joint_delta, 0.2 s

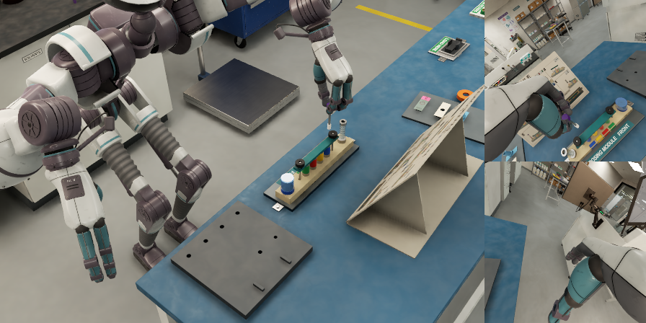R joints 125 74 -54 100 -114 101 -134, 703 -563 296, 0 1 -100, 86 -50 -1, 119, tips 21 -14 152, 30 130 154, 6 130 155. L joints 150 49 -95 112 82 -73 53, 744 128 227, -1 -1 -100, -98 22 0, 7, tips 21 -41 153, 34 -70 155, 9 -68 154. Torso joints 291. Base. Camera 1399 -837 1116, -53 51 -68, 74 67 -7

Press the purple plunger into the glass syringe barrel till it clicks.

R500500499500499500500500t500500500 L496555503513508500456493t501492498i499507497m500503499 B500500500
